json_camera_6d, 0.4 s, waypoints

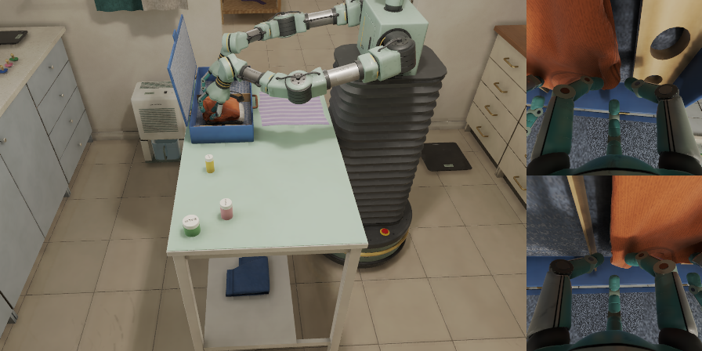R -223 -358 1822, -41 73 54, -36 41 -84, 36, tips 0 -26 146, 22 13 146, -22 13 146. L -216 -258 1713, -40 60 69, 42 79 -45, 36, tips 0 26 147, 23 -13 147, -23 -13 147. Base. Camera 1855, -1 -75 -66
{"right": {"position": [-0.223, -0.358, 1.822], "rotation": [0.834, 0.543, -0.096, -0.364, 0.412, -0.835], "gripper": 0.036, "thumb": [0.000, -0.026, 0.146], "index": [0.022, 0.013, 0.146], "middle": [-0.022, 0.013, 0.146]}, "left": {"position": [-0.216, -0.258, 1.713], "rotation": [0.816, -0.109, 0.568, 0.415, 0.793, -0.445], "gripper": 0.036, "thumb": [0.000, 0.026, 0.147], "index": [0.023, -0.013, 0.147], "middle": [-0.023, -0.013, 0.147]}, "base": [0.000, 0.000, 0.000]}

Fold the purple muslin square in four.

{"right": {"position": [-0.189, -0.430, 1.783], "rotation": [0.899, 0.378, -0.221, -0.353, 0.327, -0.876], "gripper": 0.036, "thumb": [0.000, -0.027, 0.146], "index": [0.022, 0.013, 0.146], "middle": [-0.023, 0.013, 0.146]}, "left": {"position": [-0.181, -0.318, 1.656], "rotation": [0.860, -0.230, 0.456, 0.433, 0.802, -0.411], "gripper": 0.037, "thumb": [0.000, 0.026, 0.147], "index": [0.023, -0.013, 0.147], "middle": [-0.023, -0.013, 0.147]}, "base": [0.000, 0.000, 0.000]}
